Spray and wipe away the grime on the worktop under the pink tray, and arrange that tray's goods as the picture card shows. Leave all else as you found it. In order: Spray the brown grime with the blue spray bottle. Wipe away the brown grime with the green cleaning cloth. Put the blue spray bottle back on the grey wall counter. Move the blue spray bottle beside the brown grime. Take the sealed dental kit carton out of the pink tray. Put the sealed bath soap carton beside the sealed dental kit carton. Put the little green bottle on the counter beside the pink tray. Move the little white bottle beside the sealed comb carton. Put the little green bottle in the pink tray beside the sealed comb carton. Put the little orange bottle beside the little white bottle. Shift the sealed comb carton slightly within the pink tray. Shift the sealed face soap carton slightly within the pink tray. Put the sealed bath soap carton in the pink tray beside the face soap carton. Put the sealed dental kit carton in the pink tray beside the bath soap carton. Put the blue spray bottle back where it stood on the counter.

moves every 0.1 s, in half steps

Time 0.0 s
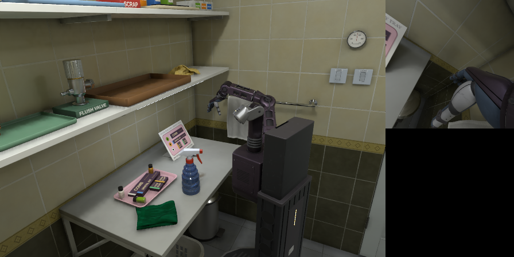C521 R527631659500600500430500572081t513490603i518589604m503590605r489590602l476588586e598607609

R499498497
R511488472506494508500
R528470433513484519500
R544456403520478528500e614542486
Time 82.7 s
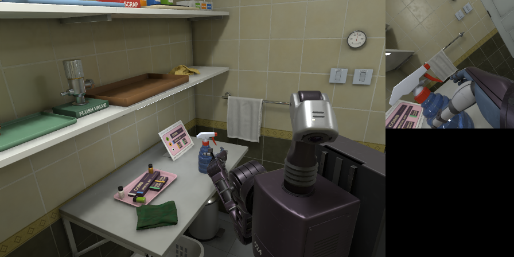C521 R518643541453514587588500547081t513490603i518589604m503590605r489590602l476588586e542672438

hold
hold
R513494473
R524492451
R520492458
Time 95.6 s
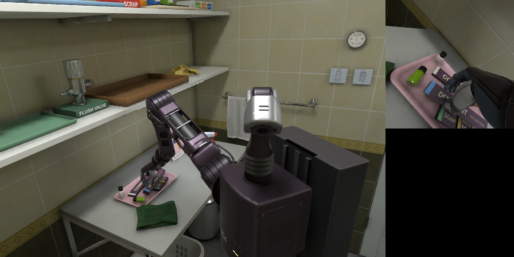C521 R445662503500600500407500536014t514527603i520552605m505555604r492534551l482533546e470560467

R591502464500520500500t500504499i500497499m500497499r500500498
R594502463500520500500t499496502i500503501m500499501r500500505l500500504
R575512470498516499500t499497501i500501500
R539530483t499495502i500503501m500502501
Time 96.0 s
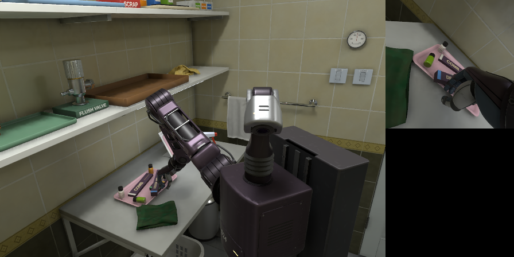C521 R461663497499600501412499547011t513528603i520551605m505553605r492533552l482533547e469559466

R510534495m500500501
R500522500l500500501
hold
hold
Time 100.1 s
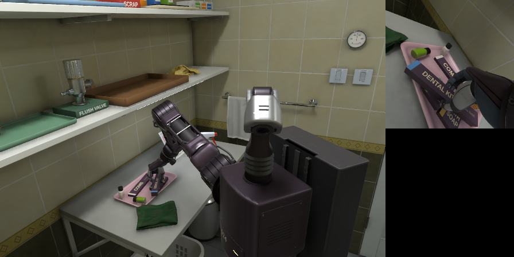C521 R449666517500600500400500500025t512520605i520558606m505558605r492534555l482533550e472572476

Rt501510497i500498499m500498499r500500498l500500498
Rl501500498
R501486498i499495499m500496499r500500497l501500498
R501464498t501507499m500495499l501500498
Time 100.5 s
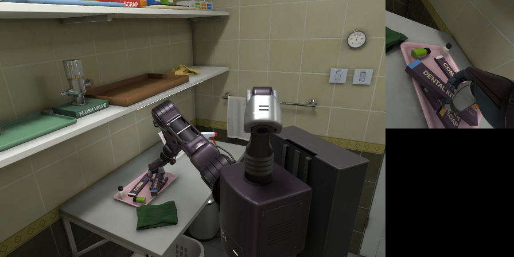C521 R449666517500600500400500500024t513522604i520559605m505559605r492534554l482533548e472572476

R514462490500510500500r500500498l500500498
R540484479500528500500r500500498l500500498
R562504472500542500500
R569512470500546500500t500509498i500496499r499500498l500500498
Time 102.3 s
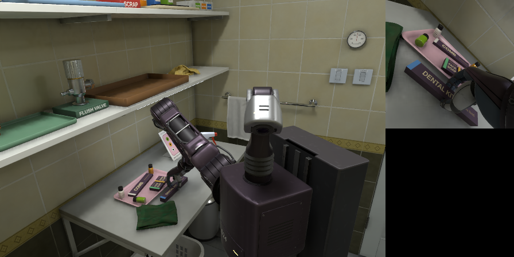C521 R470671508500600500413500549024t512521605i520558605m506558605r491535547l482535543e471569475

Rt500499500i500501500m500501500r500499500
Rt500497500i500503500m500503500r500499500
Rt500496500i500505500m500505500
hold
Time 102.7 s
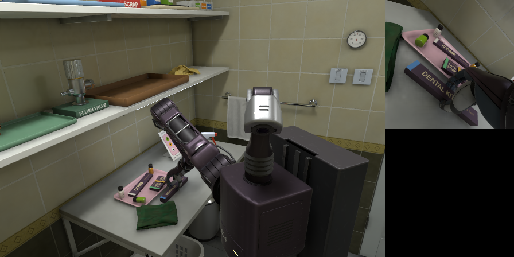C521 R470671508500600500413500549032t512518605i520562605m506562605r491535547l482535543e471569475

Rt500497500i500501500r500500503l500500502
Rr500499503l500499503
R501494498i499500500r500499506l500498505
R501476498
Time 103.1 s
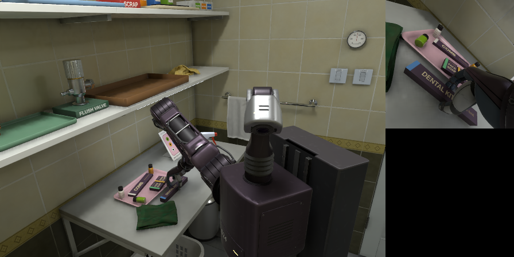C521 R470670508500600500413500549035t512516605i520562605m506563606r492533552l482533547e471569474

R501458498i500501500l500500503
R501464498r500500502l501500501
Rl501500501
Rr500500502
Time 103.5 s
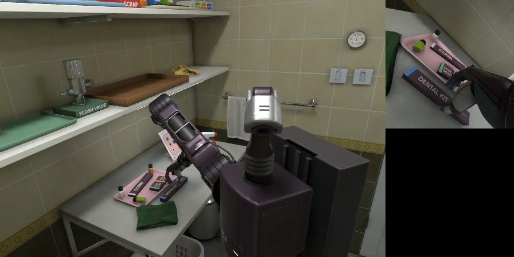C521 R470665508500600500413500549035t512516605i520563605m506563606r492533554l482533549e471565471

Rl500500501
Rl500500501
R488496511500496500500t501488500i500511500m500511500
R469492538500488500500t501485500i500515500m500515500
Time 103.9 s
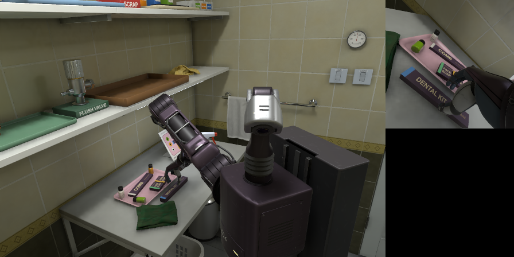C521 R469664510500600500412500547046t512511605i520569606m506569606r492533556l482533550e471565471

R452488558500482500500
R447486567500480500500
R445486566500480500500
R445486566502480501500
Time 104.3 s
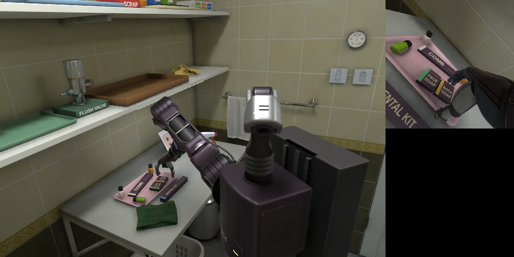C521 R459662522500600499406500535064t513501605i520578605m506578606r492533556l482533550e471568474

R459488550502484501500
R479494525
hold
hold
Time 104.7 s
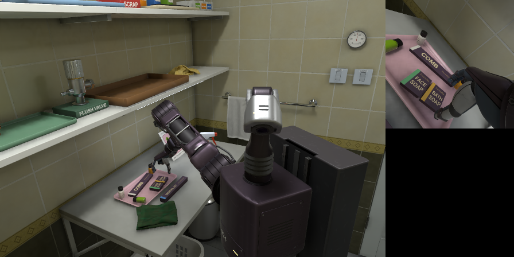C521 R454661529500600500404500529065t513501605i520578605m506578606r492533556l482533550e472572476

hold
R501520498
R499540497
R501544498
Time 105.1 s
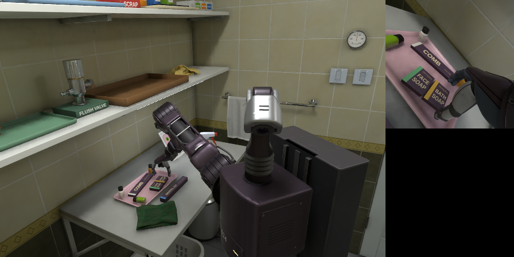C521 R453666529500600500404500529065t513501605i520578605m506578606r492533556l482533550e472574478

R501534498
R501522498
R501514498
R501506498
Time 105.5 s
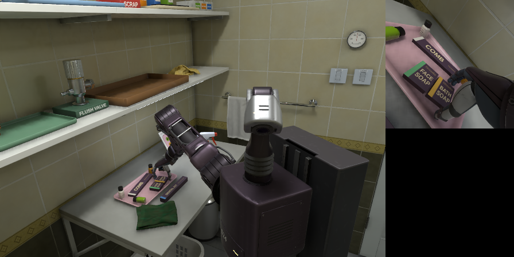C521 R454671529500600500404500529065t513501605i520578605m506578606r492533556l482533550e473578480

hold
hold
hold
Rt500511500i500488500m500488500
hold
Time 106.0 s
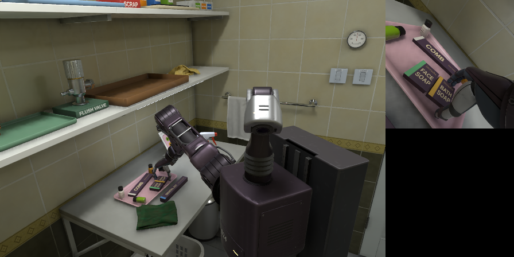C521 R454671529500600500404500529061t513502605i520576606m506576606r492533556l482533550e473578480

Rt500510500i500489500m500489500
Rt500498500i500500499m500498500
Rt500503500i500499500m499499499r500500499
Rt500509500i499497500m499497499r500500497l500500498
R499486497t500510499l501500498
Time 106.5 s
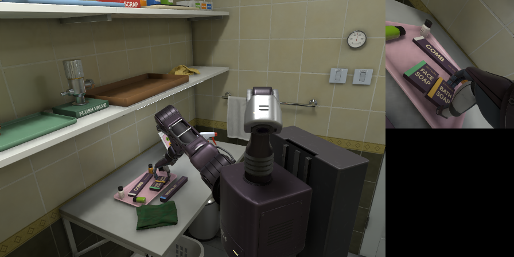C521 R454671529500600500404500529048t513508605i520569605m505568605r492533555l482533550e473578480

R499464497i500495499m500496499
R516452482500504500500t500509499m500495499r500500498l501500498
R544458453500508500500r500500498
R568472432500512500500r500500498l500500498
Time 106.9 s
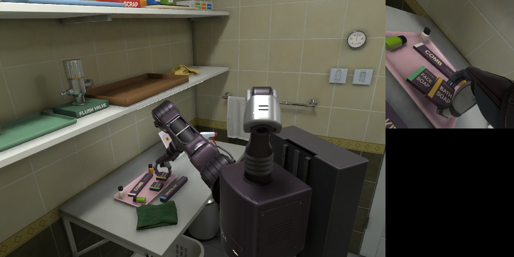C521 R456664527500600500405500530047t513509605i520568605m505568605r492533552l483533547e472571476

R578488422500516500500
R580498421500518500500i499496500r500500498l500500498
R578504422499518497500
R578510422499516497500
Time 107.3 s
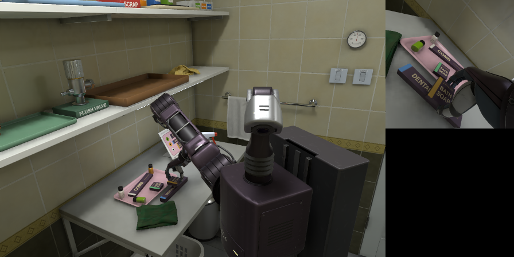C521 R473662510500600501409499542047t512509605i520568605m505568605r492533550l482533545e472565472

R575518423498514499500i500495500r500501498l500501499
R560530439500508500500e517524526
R531540468500504500500
R509540490
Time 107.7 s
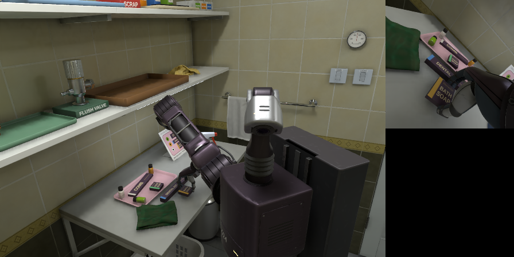C521 R485668498500600501413499549047t512509605i520568605m505568605r492534548l482534544e474569476

R498524499498500499500r500501499l500501499
R499510497
hold
R501500498
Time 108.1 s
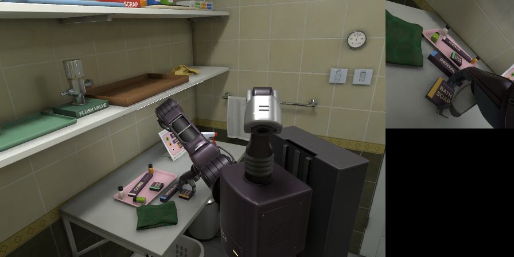C521 R485671498500600500413500549047t512509605i520568605m505568605r492535547l482535543e475571478

hold
Rr499501499
hold
hold
Rt500504500i500498500m500498500
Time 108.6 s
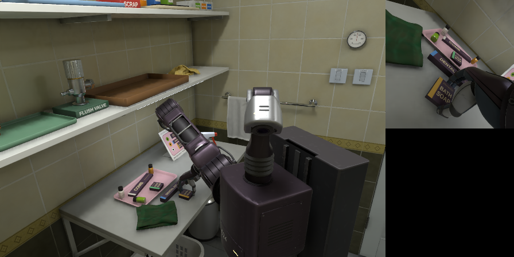C521 R485671498500600500413500549047t512509605i520568605m505568605r491536547l482535543e475571478

Rt500499500i500499500m500499500r501499500
Rt500498500i500502500m500502500
Rt500496500i500505500m500504500
Rt500495500i500507500m500507500r500500501l500500501
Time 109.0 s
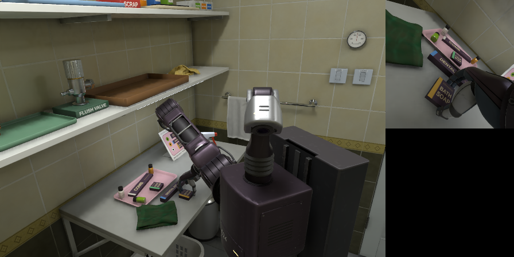C521 R485671498500600500413500549053t512505605i520571605m505571605r492535547l482535543e475571478

Rt500497500r500499505l501498503
Rm500503500r500499504l500498504
Rl500499502
R499486497r499501503l500500501
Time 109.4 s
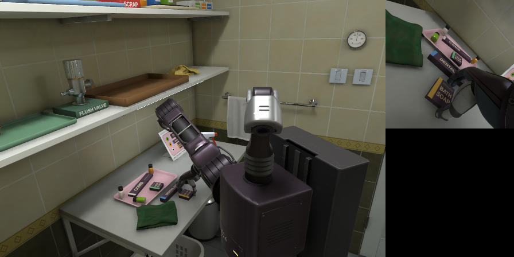C521 R485671498500600500413500549060t512503605i520575605m505575605r492534551l482533546e475571478

R499464497r499501503l500500501
R496456501506488496500
R486468504516464490500r500500502l500500501
R479482508521446486500l500500501
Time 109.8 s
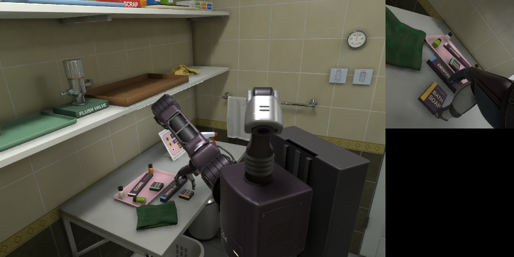C521 R483664499504600507406501534060t512503605i520575605m505575605r491534554l482533547e473566474

R475488511524440485500l501500501
R477486512524438485500r500499501l501500501
R478486510524438485500l500500501
R479486508522440484500l500500502
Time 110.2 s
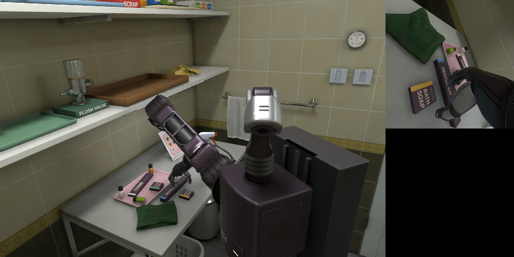C521 R479661503507596526401510491060t512503605i520575605m505575605r491534555l482533549e468565469

R477486507522440484500
R477488507523440487500e485496482
R474488508523438487500e485496482
R475488507521438486500
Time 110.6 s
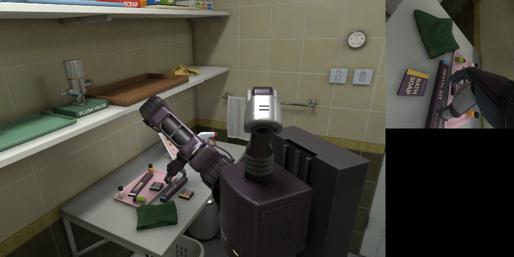C521 R473659505501590544415524453060t512503605i520575605m505575605r491533555l482533550e464564465

R475486505521438486500
R475488505521438486500
R473488504519438485500
R473490504519438485500
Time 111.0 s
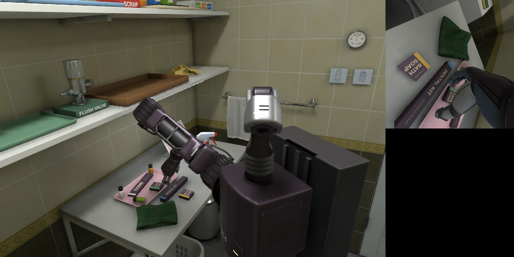C521 R468657507490584553441538429060t512503605i520575605m505575605r491533555l482533550e460564460

R474490502519438485500
R473490500517436487500
R471490499517436487500
R471490499517436487500
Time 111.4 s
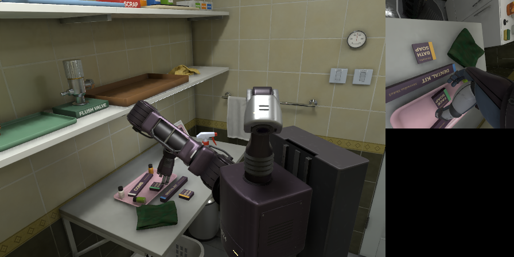C521 R462655507473579555482552417060t512503605i520575605m505575605r491533555l482533550e456565455

R473492498515436486500
R472492495513436485500
R472494495513436485500
R473494493513436485500
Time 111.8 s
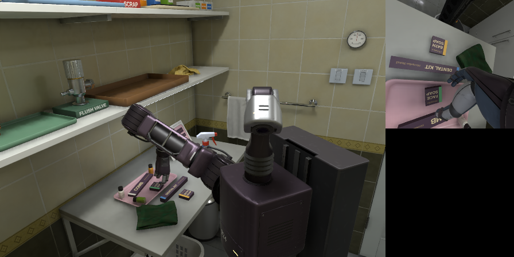C521 R455653506455577545530561426060t512503605i520575605m505575605r491533555l482533550e452567450

R473496491511436485500
R472496489509436484500
R472498489507436483500e489506482
R472498489507436483500
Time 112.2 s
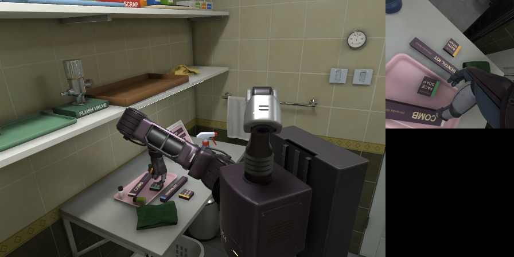C521 R449653504447580528565559453060t512503605i520575605m505575605r491533555l482533550e450568445

R475500488506436483500
R475500486506436481500
R475502486504436480500
R478502484502436480500
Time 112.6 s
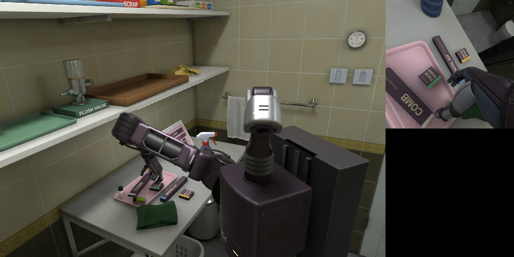C521 R444653501450586509585551485060t512503605i520575605m505575605r491533555l482533550e447570440

R478502484502436482500
R478504482500436479500
R478504482499438479500
R480506483499438477500
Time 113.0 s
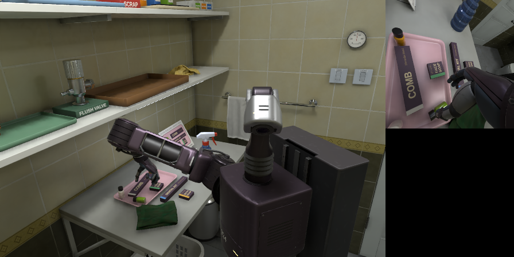C521 R439655497466593487588536530060t512503605i520575605m505575605r491533555l482533550e444573435

R480506483497438476500
R483508482495438475500
R483506480495438475500
R483508480496440473500
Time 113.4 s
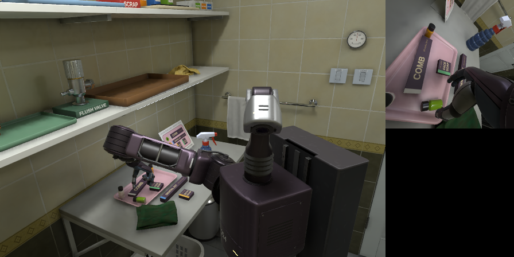C521 R436656493492596475572523566060t512503605i520575605m505575605r491533555l482533550e442577430

R483508482494442473500
R485508482493440470500
R487508483493440470500
R487510481493442470500
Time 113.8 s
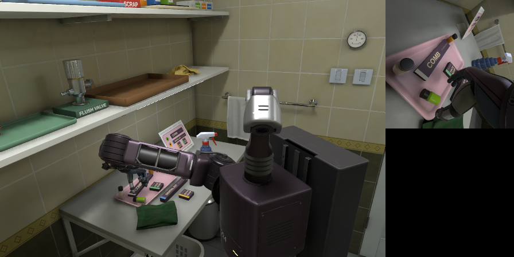C521 R434658490520594473546515587060t512503605i520575605m505575605r491533555l482533550e440581426

R485510481491444468500
R490506486493456475500
R496502492496476486500
R501500498
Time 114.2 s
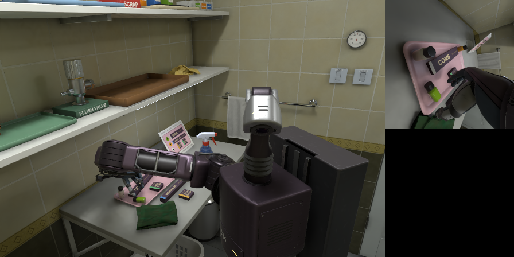C521 R432659487544587479519514597060t512503605i520575605m505575605r491533555l482533550e439584422

hold
hold
R503506499t500506500i500494500m500494500
R503512499t500502500i500499500m500499500
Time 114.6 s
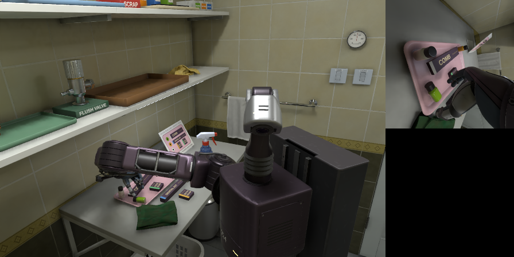C521 R432661487544587479520514597055t512505605i520573605m505572605r491533555l482533550e439585422

R503516499t501507500i500497500m500497500r500500499l500500499
R503516499t500504500i500495500m500495500r500501500l501500500
R503516499t500504500i500495500m500495500
R502518501t500504500i500495500m500495500r500500501
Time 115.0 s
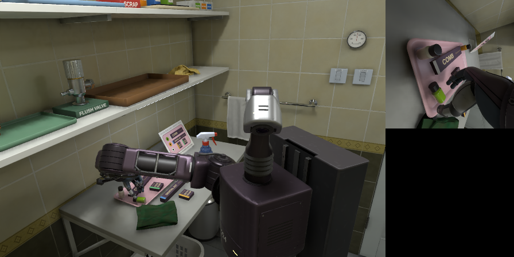C521 R433664487544587479520514597046t513510605i520568605m505568605r492534555l483533550e439587423

R502522501t500504500i500496500m500496500
R503526499i500498500m500498500r500500499
R501522498t500508499i499496499m500496499r500500498l500500498
R501514498t500501500i500499500m500499500r500500499l499500500
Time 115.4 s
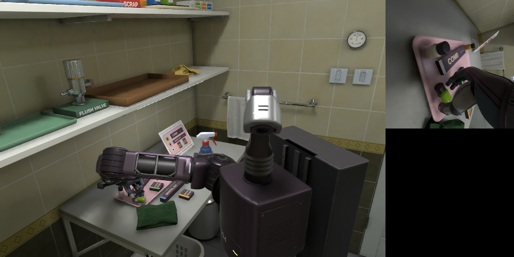C521 R432669488544587479520514597036t513516604i520564605m505564605r492534555l482533549e438591423

R503506499r500500501l500500501
Rr500500501l500500501
hold
hold
Rt500512500i500488500m500488500
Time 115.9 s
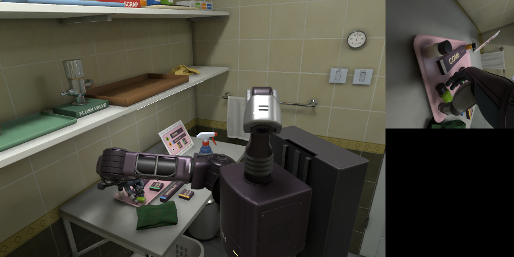C521 R433670488544587479520514597037t512514605i520564605m505564605r492534556l482533550e438592424

hold
Rt500507500i500493500m500494500
Rt501505499i499498499m500498499r500500499l500500499
Rt501510497i499496498m500497498r500500497l500500498
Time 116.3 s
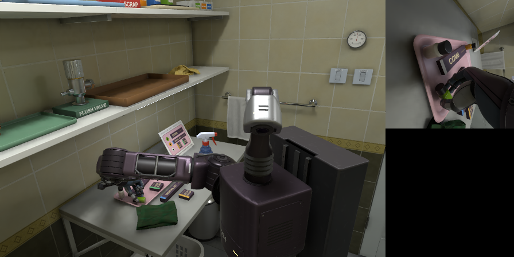C521 R432670488544587479520514597020t513523605i520556605m505555605r492534555l482533550e438591424

Rt501512496i499494498m500495497l501500498
R503486499m500496498l501500498
R503464499i499493498m500495498r500500498l501500498
R498452493508508507500m500495499r500500498
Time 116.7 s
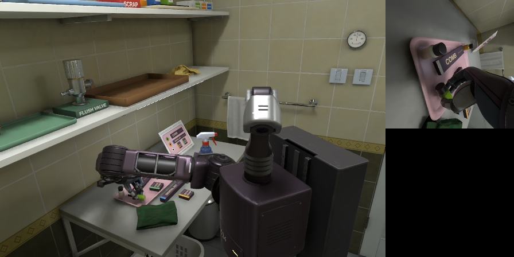C521 R432667488544587479520514597018t513524604i520556605m505555604r492534552l483533547e439589423

R489456482523518520500r500500498l500500498
R485470474534528530500r500500498l500500498
R487482475540530534500
R492490480540532534500r500500498l500500498
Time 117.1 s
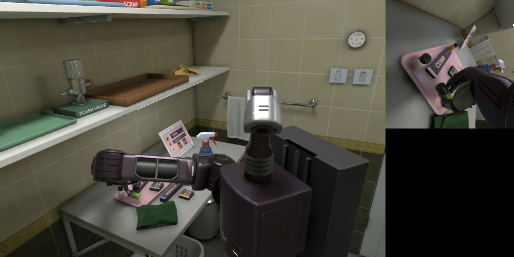C521 R429660484521598495537497593018t512524604i520556605m505554605r492533550l482533545e439587411

R493494483540532534500
R492496480540532534500
R492498479540530534500
R492498479540530534500r500501499l500501499e512544445
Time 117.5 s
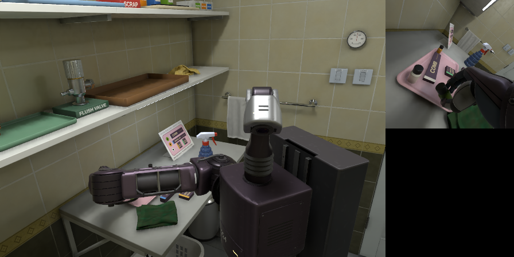C521 R426660481498598520559485579018t512524604i520556605m505554605r492533549l482533544e441594398

R492500479540532534500e513534454
R492500480540532534500e512532464
R490500480540532534500
R490500480540532534500r500501499l500501500e511534474
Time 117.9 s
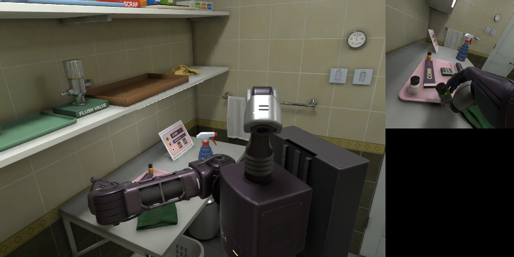C521 R424660478485588545577482562018t512524604i520556605m505554605r492534548l482534543e444602388

R490500480540532534500e511522480
R487500481539530536500e505522491
R489504482539530536500e507530492
R485512476540532534500e501536504
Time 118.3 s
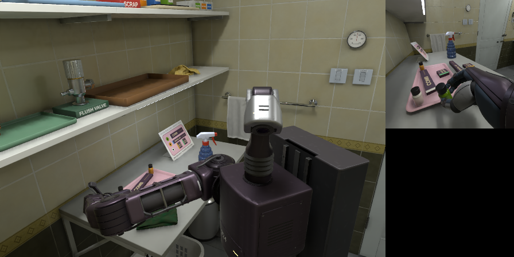C521 R421660475479568570591488539018t512524604i520556605m505554605r492535547l482535543e446607385

R476518469540532534500e497538516
R479528474533526528500e495536523
R489538488518512516500e494526525
R499536497504504506500e496514520
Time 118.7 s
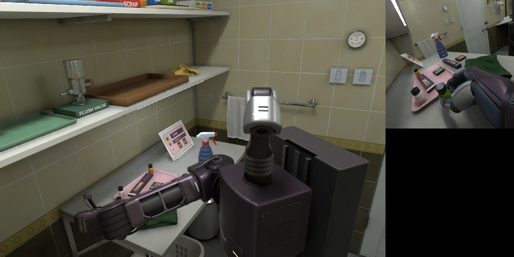C521 R417666471481547587598499521018t512524604i520556605m505554605r492535547l482535543e445614389

R504522499e496504513
R503510499e498498508
hold
hold
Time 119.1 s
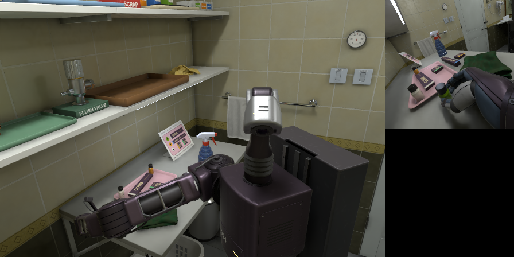C521 R417668471482547586598500521018t512524604i520556605m505554605r492535547l482535543e444615391

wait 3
R504498499
hold
hold
R502498501
hold
hold
Rt500505499i500497499m500498499
Rt500499500i500499500m500499500
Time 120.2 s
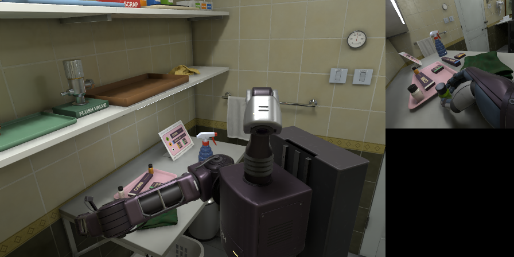C521 R417668472482547586598500521019t512524604i520556605m505554605r492535547l482535543e444614391

Rt500498500i500502500m500502500
Rt500496500i500505500m500505500
Ri500505500
Rt500497500i500503500m500505500r500500501l500500501
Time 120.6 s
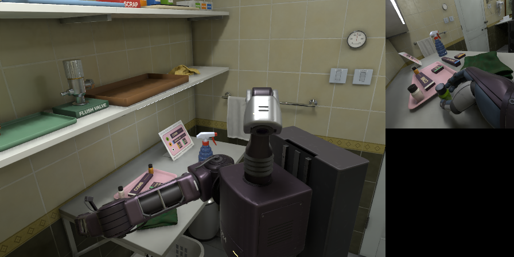C521 R417668472482547586598500521026t512520604i520560605m506558605r492535547l482535543e444614391

Rt500498500r500499505l500500503
R503498499t500498500i500501500m500502500r500499504l500499503
R503486499l501498505
R503468499m500501500r500500502l501498503e497464497
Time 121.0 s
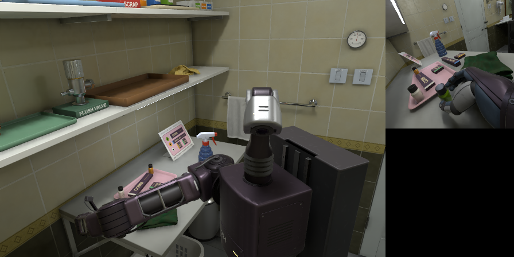C521 R417667472482547586598500521031t512518604i520561605m506561605r492534551l482534546e444614391

R503452499e494446498
R503448499r500500502l500500502e494446500
R501454509491492495500e491436510
R498470527476480484500r500500502
